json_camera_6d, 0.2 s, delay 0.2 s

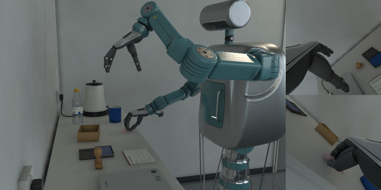R -72 185 1538, -42 91 4, -88 -39 -27, 1, tips 16 40 123, 21 56 124, 4 57 124. L -71 -97 1020, 0 99 16, 97 -4 23, 96, tips 15 12 123, 21 -106 124, 4 -106 125. Camera 454, 0 -99 -16
{"right": {"position": [-0.072, 0.185, 1.538], "rotation": [0.232, 0.152, -0.961, -0.877, -0.394, -0.274], "gripper": 0.001, "thumb": [0.016, 0.040, 0.123], "index": [0.021, 0.056, 0.124], "middle": [0.004, 0.057, 0.124]}, "left": {"position": [-0.071, -0.097, 1.020], "rotation": [-0.236, -0.158, 0.959, 0.972, -0.039, 0.233], "gripper": 0.096, "thumb": [0.015, 0.012, 0.123], "index": [0.021, -0.106, 0.124], "middle": [0.004, -0.106, 0.125]}}

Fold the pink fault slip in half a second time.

{"right": {"position": [-0.072, 0.188, 1.539], "rotation": [0.230, 0.160, -0.960, -0.961, -0.115, -0.250], "gripper": 0.000, "thumb": [0.016, 0.042, 0.122], "index": [0.021, 0.054, 0.123], "middle": [0.004, 0.056, 0.124]}, "left": {"position": [-0.071, -0.097, 1.020], "rotation": [-0.236, -0.159, 0.959, 0.972, -0.039, 0.233], "gripper": 0.096, "thumb": [0.015, 0.012, 0.123], "index": [0.021, -0.106, 0.124], "middle": [0.004, -0.106, 0.125]}}
